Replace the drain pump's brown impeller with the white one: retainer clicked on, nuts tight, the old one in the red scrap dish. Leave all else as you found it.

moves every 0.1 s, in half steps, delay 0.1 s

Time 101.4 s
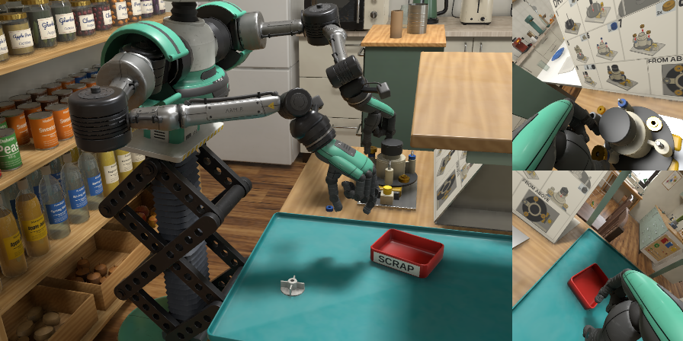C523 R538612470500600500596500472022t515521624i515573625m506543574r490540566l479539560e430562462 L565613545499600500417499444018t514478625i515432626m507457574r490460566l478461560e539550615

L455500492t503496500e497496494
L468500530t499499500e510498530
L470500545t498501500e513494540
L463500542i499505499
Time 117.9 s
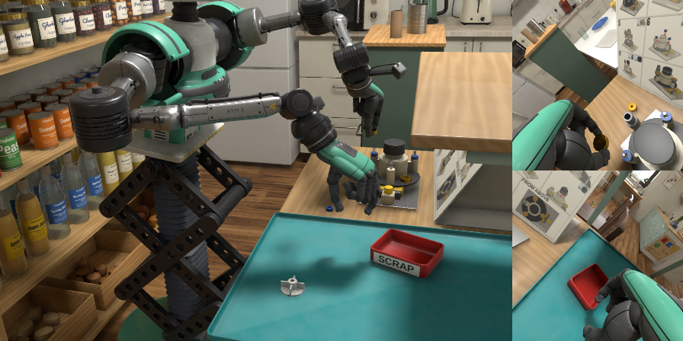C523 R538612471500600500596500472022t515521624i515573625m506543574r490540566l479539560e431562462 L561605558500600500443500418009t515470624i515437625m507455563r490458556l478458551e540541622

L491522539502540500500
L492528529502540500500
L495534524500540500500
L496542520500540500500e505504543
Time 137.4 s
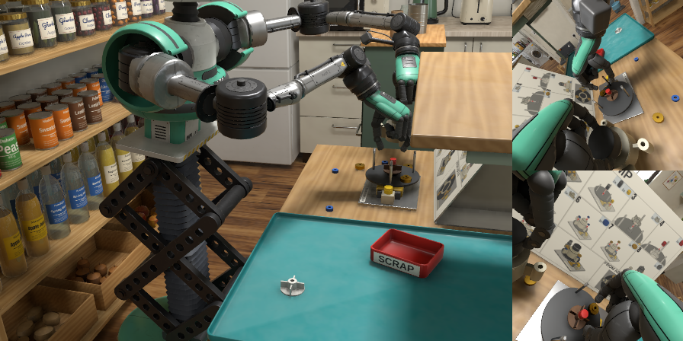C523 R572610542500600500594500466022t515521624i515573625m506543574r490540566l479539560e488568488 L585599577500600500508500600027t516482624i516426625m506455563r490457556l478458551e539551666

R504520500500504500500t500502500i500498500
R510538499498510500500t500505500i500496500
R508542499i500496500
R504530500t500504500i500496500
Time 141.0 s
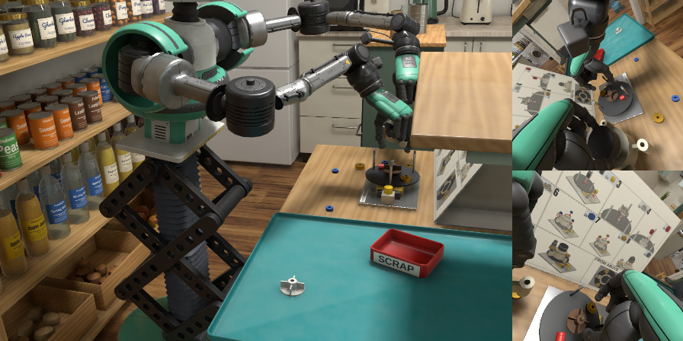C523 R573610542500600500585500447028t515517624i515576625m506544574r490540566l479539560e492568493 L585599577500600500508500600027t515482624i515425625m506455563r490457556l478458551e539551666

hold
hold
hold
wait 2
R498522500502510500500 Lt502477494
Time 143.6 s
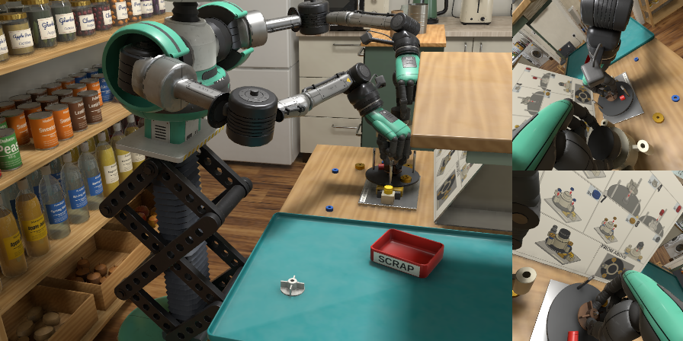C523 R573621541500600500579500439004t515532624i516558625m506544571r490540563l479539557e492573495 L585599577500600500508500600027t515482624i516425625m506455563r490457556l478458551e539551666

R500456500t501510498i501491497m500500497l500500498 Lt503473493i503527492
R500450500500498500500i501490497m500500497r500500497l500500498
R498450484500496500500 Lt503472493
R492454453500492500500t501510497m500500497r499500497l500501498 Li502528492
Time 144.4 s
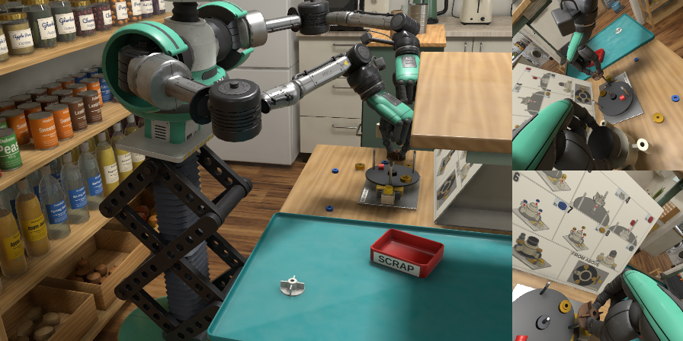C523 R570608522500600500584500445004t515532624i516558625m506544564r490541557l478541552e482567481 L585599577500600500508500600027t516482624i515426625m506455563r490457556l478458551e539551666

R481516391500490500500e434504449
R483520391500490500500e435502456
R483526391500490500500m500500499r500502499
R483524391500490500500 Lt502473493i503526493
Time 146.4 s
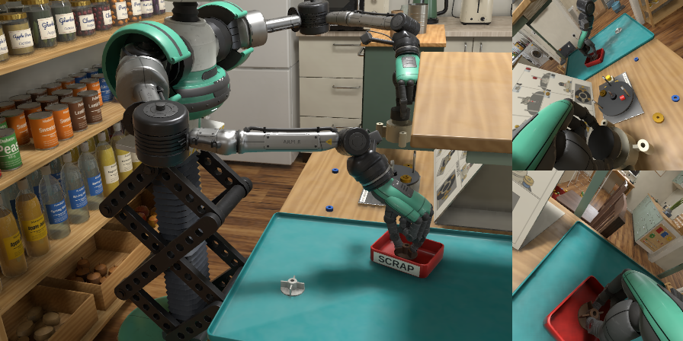C523 R562630462500600501593500462004t515532624i516558625m507545563r490543556l478542551e454571466 L585599577500600500508500600027t516482624i516425625m506455563r490457556l478458551e539551666

hold
hold
hold
R500500500500502500500t500507498i501492497
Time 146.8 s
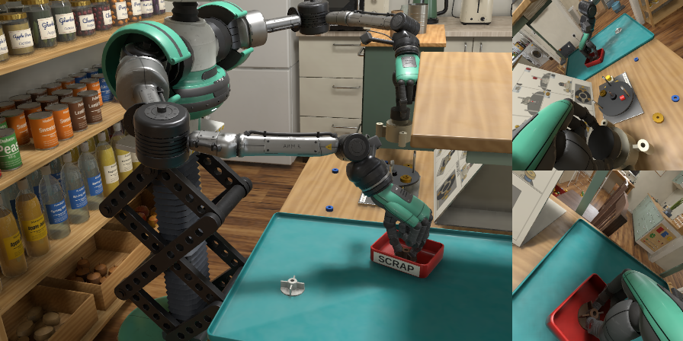C523 R562631462500600501593500462004t515532624i516558625m507545563r490543556l478542551e454572466 L585599577500600500508500600027t516482624i516425625m506455563r490457556l478458551e539551666

R500500500500504500500t500503499i500497499
Rt500499500i500501500
Rt500499500i500502500
Rt500499500i500502500
R500496500t500498500i499502500
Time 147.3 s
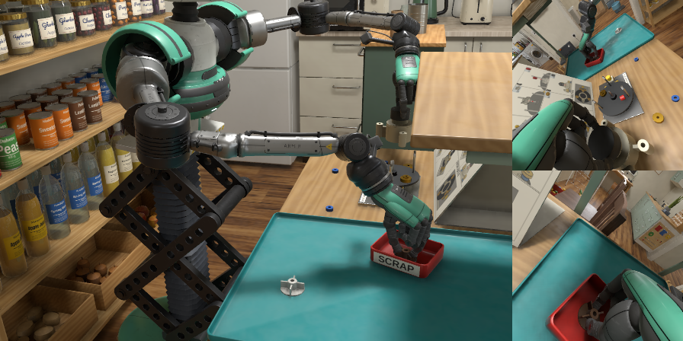C523 R562631462500600501592500461007t515530624i516560625m507545563r490543556l478542551e454572467 L585599577500600500508500600027t516482624i516425625m506455563r490457556l478458551e539551666

R500480500500498500500t500494500i499507500m500500502r500499501l500499501
R500460502500496500500i499507500r500499502l500498504
R502448512t500497500m500499507r500498506l500499503
R506446529m500497506r500499504l501498503
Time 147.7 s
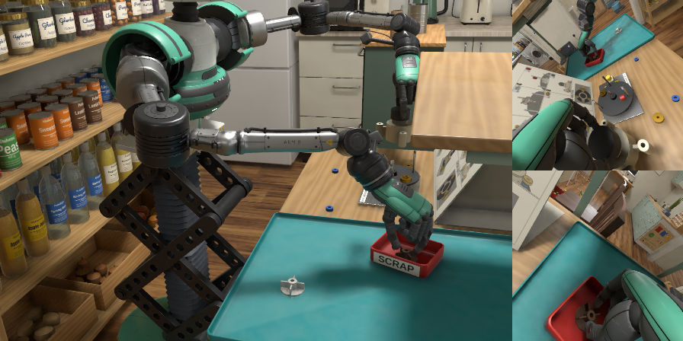C523 R562626462500600500593500462016t515525624i515567625m507545565r490542558l478540554e454570466 L585599577500600500508500600027t516482624i516425625m506455563r490457556l478458551e539551666

R516454563500502500500i500501500m500499506r500497504l501499504e520484502 Lt503473493
R524466594500504500500m500500505r500498503
R528474610500504502500r500499503l500501503
R528472612500504502500l500500502
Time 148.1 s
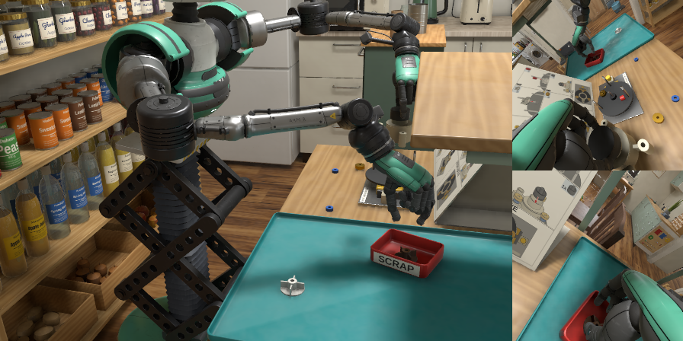C523 R566617476500600500592500461016t515525624i515568625m507543573r491539563l479539558e460568468 L585599577500600500508500600027t516482624i516425625m506455563r490457556l478458551e539551666

R528472612500504500500
R528474612500504500500r500501501e561494532
R528474612500504500500e564490536
R528474612500504500500e565492542
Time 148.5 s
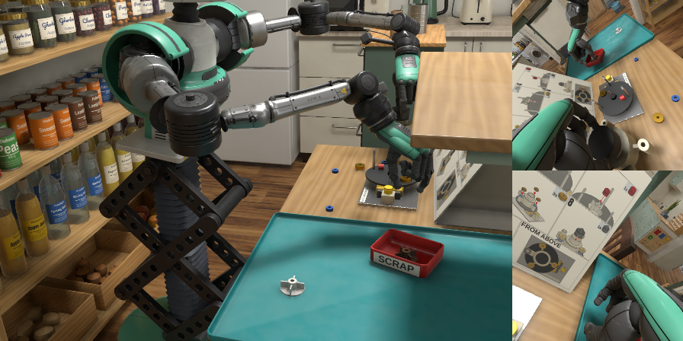C523 R571612500500600500591500458016t515525624i515568625m507543574r491540565l479539559e472567474 L585599577500600500508500600027t516482624i516425625m506455563r490457556l478458551e538551666

R528480614r499501501e566496549
R528484610500504500500e566496555
R526504600e558502554
R522522585500502500500
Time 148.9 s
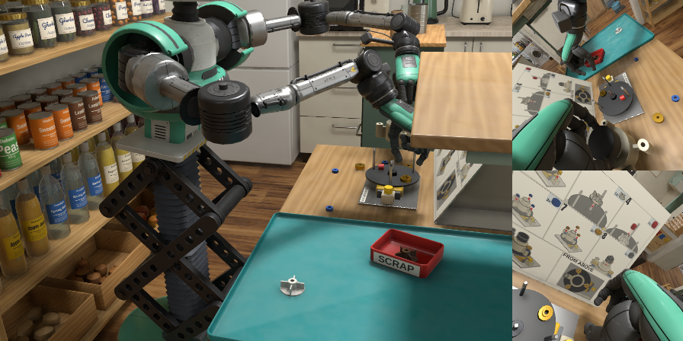C523 R577608523500600500589500455016t515525624i515568625m507543574r490540566l478539560e486567485 L585599577500600500508500600027t516482624i516425625m506455563r490457556l478458551e539551666

R512542550500502500500
R502552516
R498536500
hold
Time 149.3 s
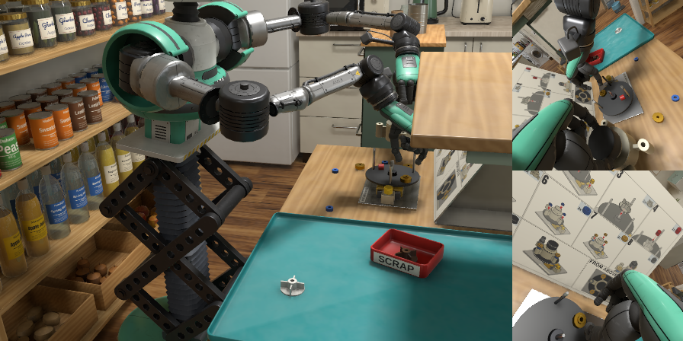C523 R579617532499600500589501454016t515525624i515568625m507543574r490540566l478539560e489571489 L585599577500600500508500600027t516482624i516425625m506455563r490457556l478458551e539551666

R500500500
hold
R500502500t500502500i500497500
R498518500t500504500i500495500
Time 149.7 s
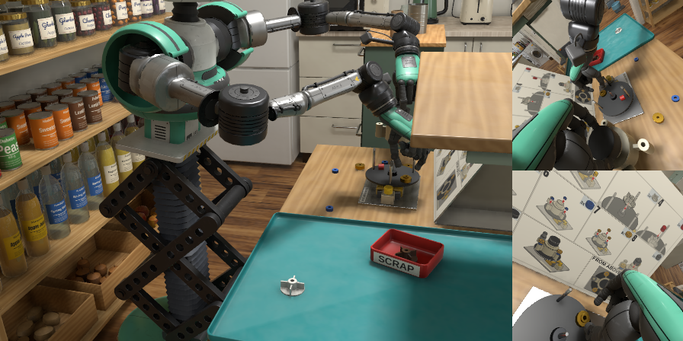C523 R579618532500600500589500454016t515525624i515568625m507543574r490540566l478539560e489571489 L585599577500600500508500600027t516482624i516425625m506455563r490457556l478458551e539551666

R498534500t500504500i500495500
R498538500t500504500i500495500
R500528500t500504500
R500518500t500502500i500496499
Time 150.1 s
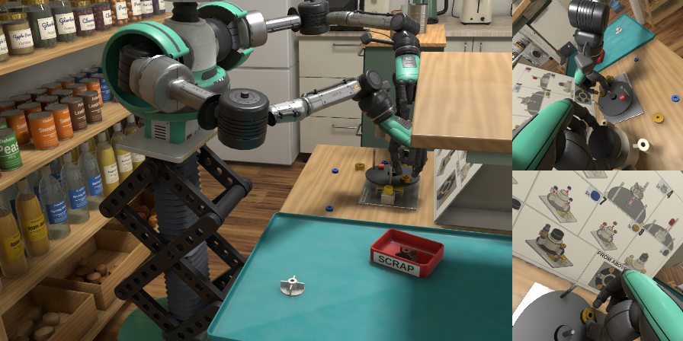C523 R579624532500600500589500454008t515530624i515562626m507543574r490540566l478539560e488574490 L585599577500600500508500600027t516482624i516425625m506455563r490457556l478458551e539551666

R498512500t501507499i501492498m500500498r500500498l501500498
Rm500500497r500500497l501500497
R500510498m500500497
R500494498m500500497r500500497l500501498e502490498
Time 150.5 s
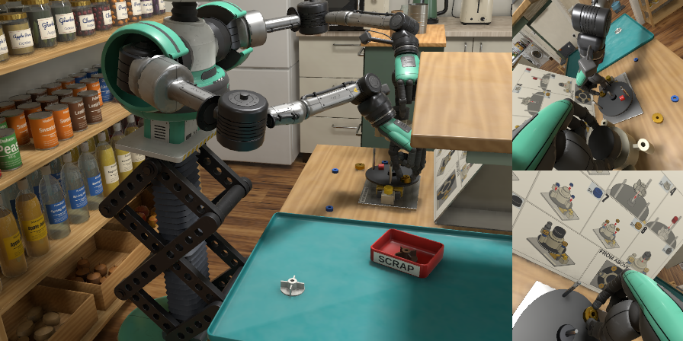C523 R579624532500600501589500455006t514531624i515561625m507543571r490540564l479539557e488574490 L585599577500600500508500600027t516482624i516425625m506455563r490457556l478458551e539551666

R498476500l500501498
R498460500t501506498i501494498m500500497r500501498
R498448500t500504499i500498499r500501498l500501498
R493436495500492500500t500496501i499507502m499499504r500500502l501498503
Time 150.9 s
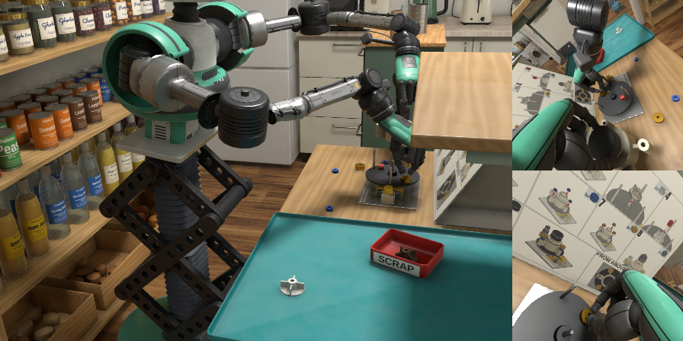C523 R579619532500600500589500454000t516537623i517553623m507544568r490541561l478540555e489571489 L585599577500600500508500600027t516482624i516425625m506455563r490457556l478458551e539551666

R484430486500486500500t499494502
R461446459500482500500e456478450
R436476433500482500500m500500502r500500502l500500501e426486430
R423504420500480500500m500501502r500500502l500501501e405498424
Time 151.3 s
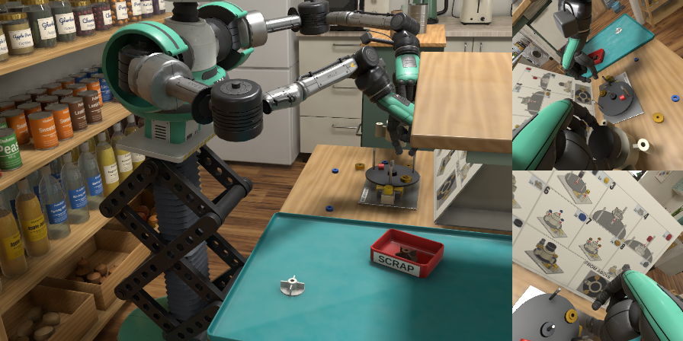C523 R573607526500600500593500463004t515532624i516560625m506543573r490540563l479538558e480567480 L585599577500600500508500600027t516482624i516425625m506455563r490457556l478458551e539551666

R421524420500478500500r500500502e398506433
R423540424500478502500l500501501e394508442
R427544424500480502500
R427548426500480502500
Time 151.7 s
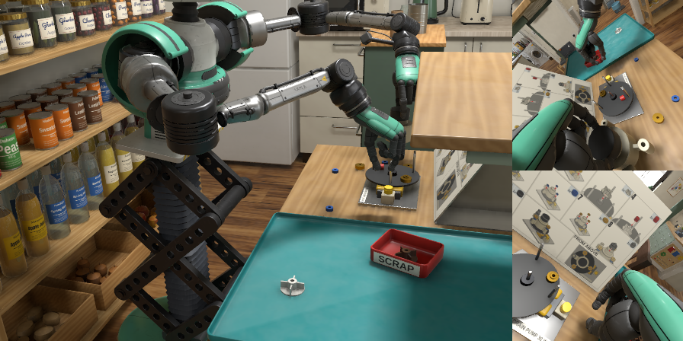C523 R557613510500600500598500478005t515532625i516561626m506543574r490540566l479539559e458568467 L585599577500600500508500600027t516482624i516425625m506455563r490457556l478458551e539551666

R429546427500480500500
R428548429500480500500
R432548431500480500500
R448550447500482502500
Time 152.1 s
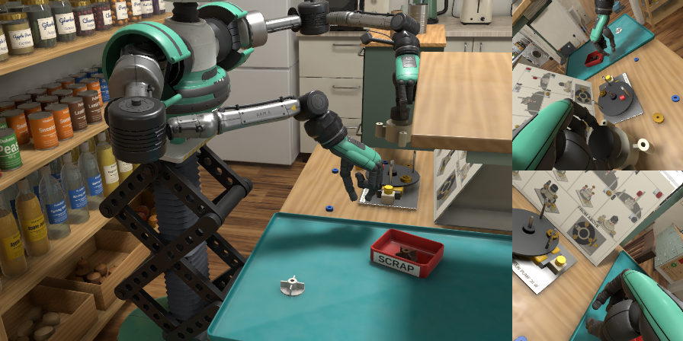C523 R543622495501600500600499492005t515532625i516561626m506543574r490540566l479539560e438567463 L585599577500600500508500600027t516482624i516425625m506455563r490457556l478458551e539551666

R466550465500488502500
R484544484500494500500
R495530493
R500516500500498500500
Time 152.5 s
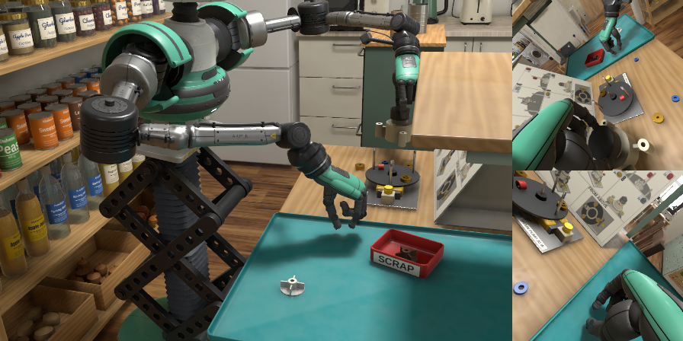C523 R537632488501600500600499500005t515532625i516561626m506543574r490540566l479539560e432567462 L585599577500600500508500600027t516482624i516425625m506455563r490457556l478458551e539551666

hold
hold
Ri500501500
R500498500t501498500i499503500
R502478502502504500500t501492500i499510500
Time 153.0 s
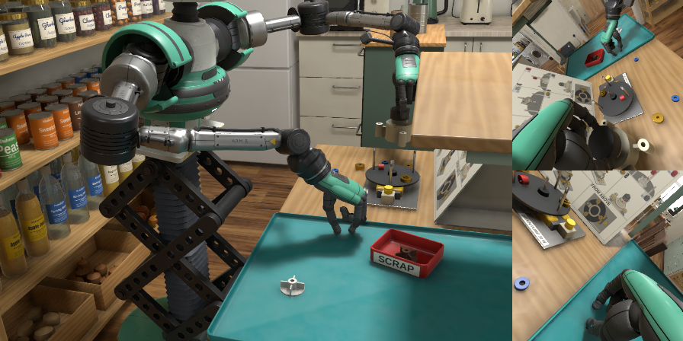C523 R537633488500600500600500501005t514532624i516561625m506544574r490540566l479539560e433568462 L585599577500600500508500600027t516482624i516425625m506455563r490457556l478458551e539551666

R507456507500508500500t501490500
R527444530500512500500t500494500i500506500
R550446553500516500500i500501500e566502504
R566450569500520500500e590504509
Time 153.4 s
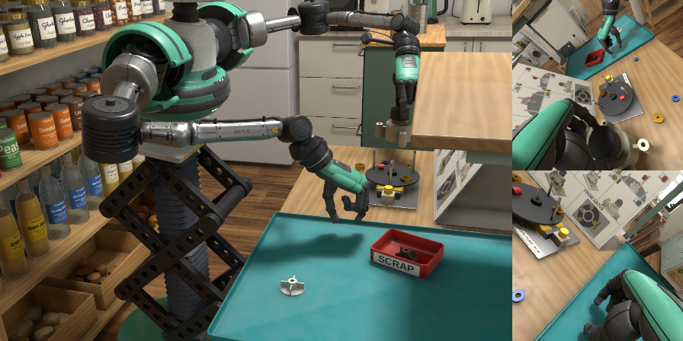C523 R540625492500600500600500494019t515523625i515570626m506544575r490540566l479539560e439567463 L585599577500600500508500600027t516482624i516425625m506455563r490457556l478458551e539551666

R573452574500522500500
R573454578500522500500
R573452578500520500500
R573454578500522500500
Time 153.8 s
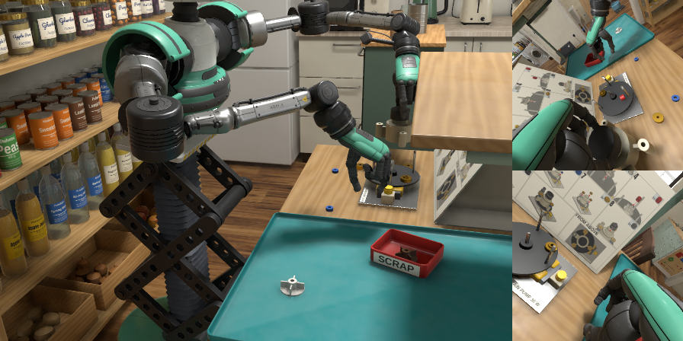C523 R555615507500600500598500479018t515523625i515570626m506544575r490540566l479539560e460569468 L585599577500600500508500600027t516482624i516425625m506455563r490457556l478458551e539551666

R575458578500524500500e608490556
R577472580500522498500e605488566
R575488578498518498500
R560518564498518500500
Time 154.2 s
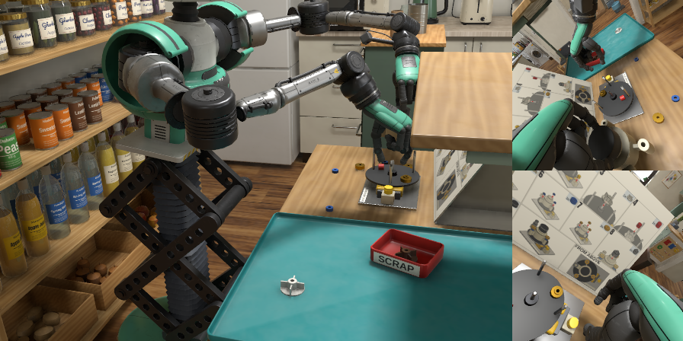C523 R571608523500600501593500464018t515523625i515570626m506544574r490540566l479539560e482567481 L585599577500600500508500600027t516482624i516425625m506455563r490457556l478458551e539551666

R545540546498518500500
R521556523500512498500
R505556507500504498500
R498536498
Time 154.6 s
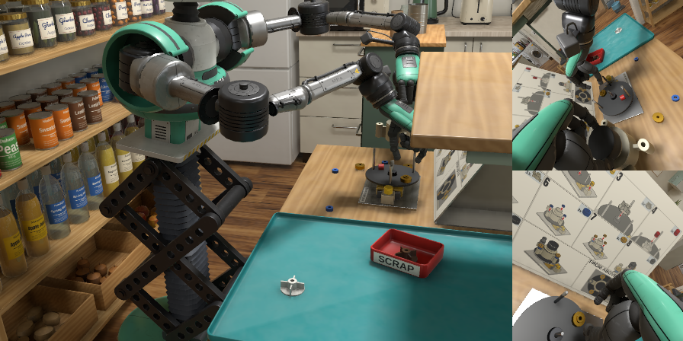C523 R579616532500600500589500455018t515523625i515570626m506544574r490540566l479539560e489571489 L585599577500600500508500600027t516482624i516425625m506455563r490457556l478458551e539551666

R500514500
hold
hold
R498498500
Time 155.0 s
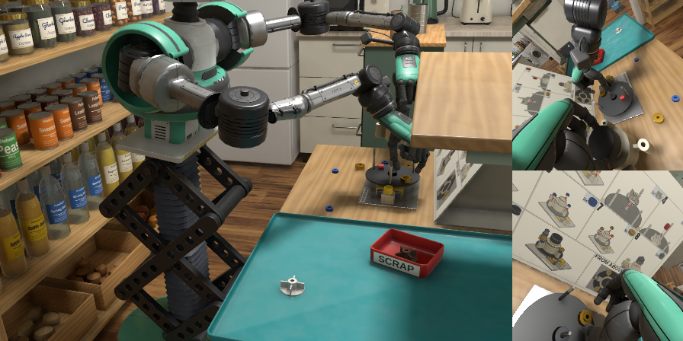C523 R579619532500600500589500455018t515523625i515570626m506544574r490540566l479539560e489572490 L585599577500600500508500600027t516482624i516425625m506455563r490457556l478458551e539551666

R498502498t500502500i500498500
R498516498499500496500i500499500
R498528500497500494500
R498528502
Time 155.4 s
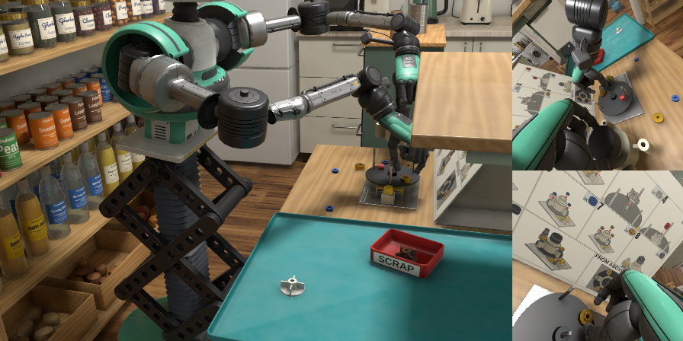C523 R579622532502600499589498455016t515525625i515569626m506544574r490540566l479539560e488574489 L585599577500600500508500600027t516482624i516425625m506455563r490457556l478458551e539551666

R500522500
R500512498
R500506500
hold
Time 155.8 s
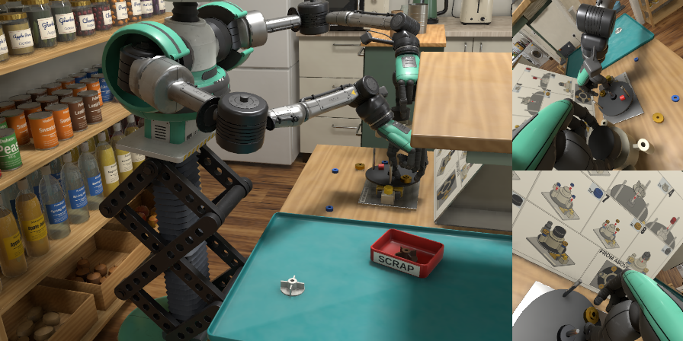C523 R579625532503600499589497455016t515525624i515569626m506544574r490540566l479539560e488575489 L585599577500600500508500600027t516482624i516425625m506455563r490457556l478458551e539551666

hold
Ri500499500
Rt500505500i500494500
R500502500
Rt500505500i500494500e502492500
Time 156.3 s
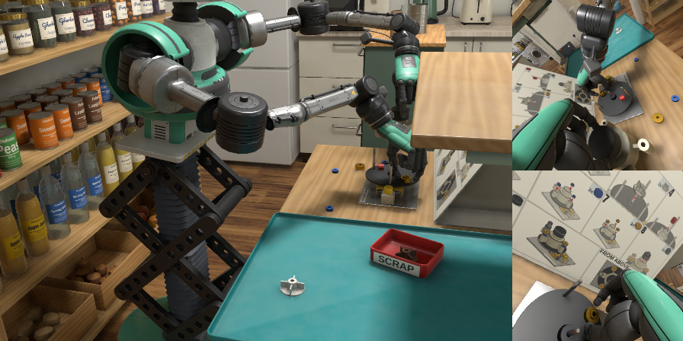C523 R579625532503600499589497455012t515527625i515564626m506544574r490540566l479539560e488575489 L585599577500600500508500600027t516482624i516425625m506455563r490457556l478458551e539551666

Ri500498500
Rt501506498i501494498m500500499
Rt501512496i501489496m500500497r500500497l500500497
R498500498t502515495i502486495l501500497
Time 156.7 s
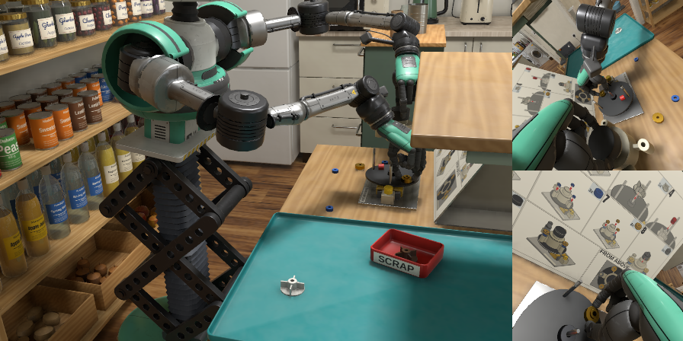C523 R579625532503600499589497455010t515528624i516562625m506544573r490540565l478539559e488574489 L585599577500600500508500600027t516482624i516425625m506455563r490457556l478458551e539551666

R498494498m500500497r500500497
R500484500m500500497r500500497l501501498
R500474502m500500497l501500498
R500462502m500500497r500500497l500500498
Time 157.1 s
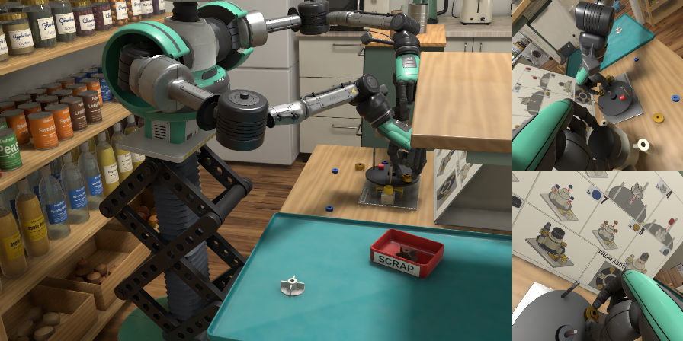C523 R579622532503600499589497455000t516539621i517552622m506544569r490540561l479540555e488573489 L585599577500600500508500600027t516482624i516425625m506455563r490457556l478458551e539551666

R498458500t500503500i500498500m500500497r500500497l500500498
R500468500t500503500i500497500m500500497l500500498
Rt499491503i498510503m500500507r500500507l500499506
Rt499493503r500500507l500499506
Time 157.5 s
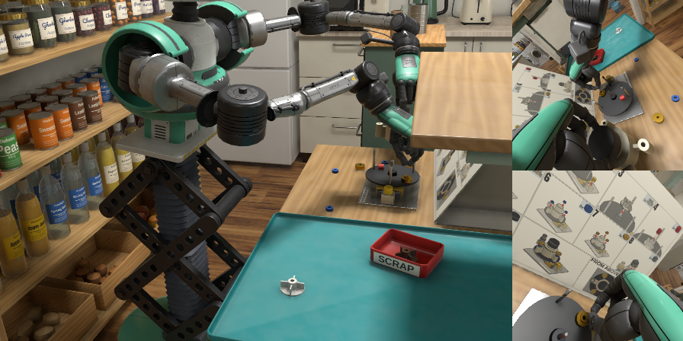C523 R579616532503600499589497455000t516538622i517553623m506544568r490540560l479539555e488571489 L585599577500600500508500600027t516482624i516425625m506455563r490457556l478458551e538551666

Rm500500506r500501504
Rr500500502
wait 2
Rt500498500i500503501
Rt499488502i499512502
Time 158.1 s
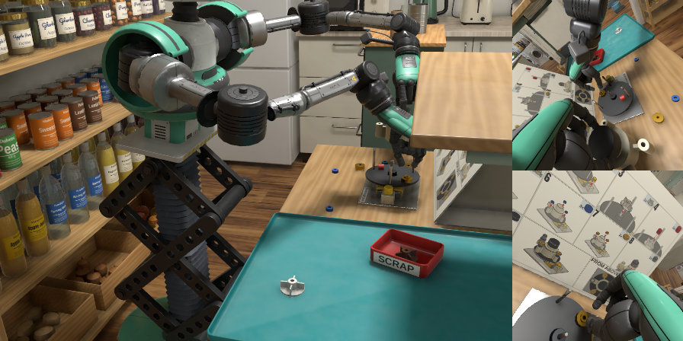C523 R579617532503600499589497455006t515532624i515562625m506544574r490540566l479539559e488571489 L585599577500600500508500600027t516482624i516425625m506455563r490457556l478458551e538551666

Rt499472502i498528502
Rt500466500i499530500 Lt501473493i502527492
Rt501469497i500528497
Rt501481496i502518496
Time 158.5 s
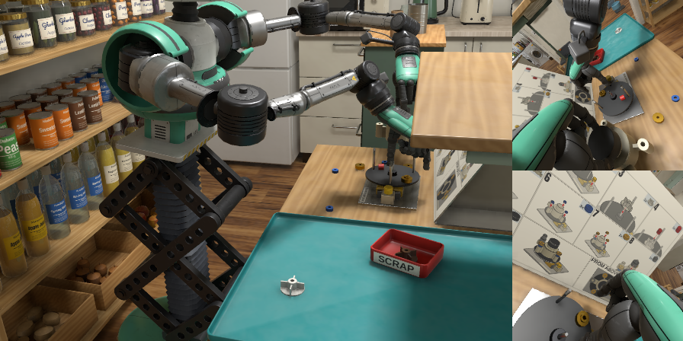C523 R579617532503600499589497455058t515497625i514596626m506544574r490540566l479539559e488571489 L585599577500600500508500600027t516482624i514426625m506455563r490457556l478458551e538551666

Ri501509497
hold
hold
Rt500508501i500498500 Lt500474494i504525493
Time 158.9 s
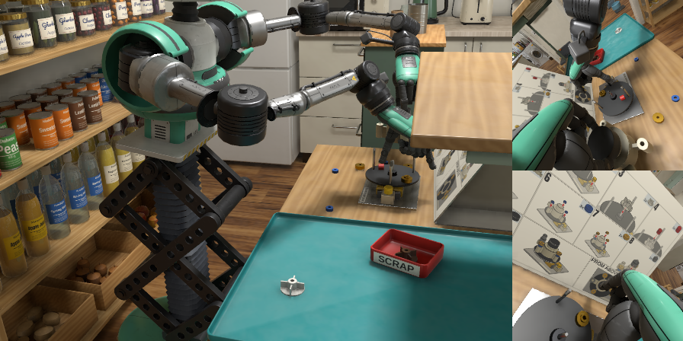C523 R579617532503600499589497455070t515488623i515601625m506544574r490540566l479539559e488571489 L585599577500600500508500600027t516482624i514426625m506455563r490457556l478458551e539551666

R498502500t500514501i500492500
R498504500t500514500i500491500 Lt500475495i504524494
R500504500t500512494i500493498 Lt501476495i504523494
R500504500500500502500t500512487i500492490 Lt501477495
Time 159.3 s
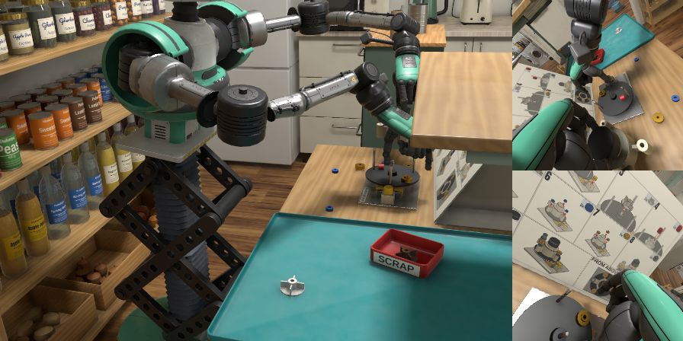C523 R579617532503600499589497455047t516505623i515590625m506544574r490540566l479539559e488571489 L585599577500600500508500600027t515483624i514426625m506455563r490457556l478458551e539551666

R498504500t500511484i500488482 Li503522495
R498504500t501509489i501490485 Lt501476494i503523494
R498502500502500500500t500505494i501491492 Lt502474494i504525493
R500504500t500503498i501497498 Lt502473494i504526493
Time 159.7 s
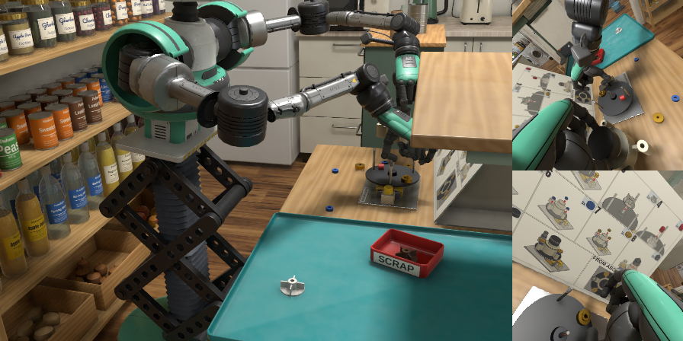C523 R578618532502600499589498455027t516517607i516576608m506544574r490540566l479539559e488572489 L585599577500600500508500600027t514483624i515425625m506455563r490457556l478458551e539551666

R500504498t500503499 Lt502472493i503527492
R500504498500500502500t500504499i500498499r500500499 Lt503471493i503528492
R498502500t500501500i500498500r500501500 Lt503471492
R498502502
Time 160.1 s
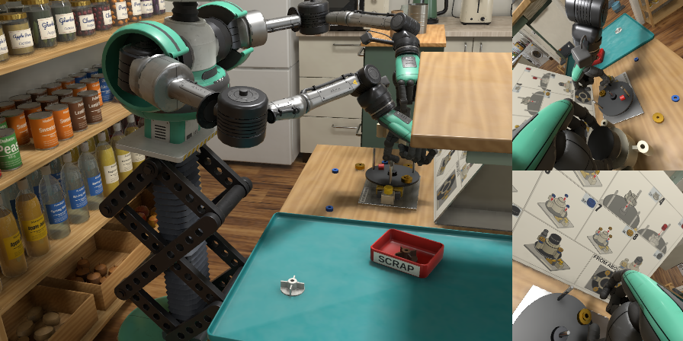C523 R579619531501600499589499455022t516521606i517573607m506544574r490540566l479539559e488572489 L585599577500600500508500600027t514482624i517426626m506455563r490457556l478458551e539551666

R498502500t500503499i500496499m500500498r500500498l500501499
R500504498t500499500i500499500m500500501r499500500l501500500
R500504500t500502500i500497500m500500499r500500499 Lt504471492i501529491
R500504500502500502500t501500501i500502501m500500501r500500501l500500501
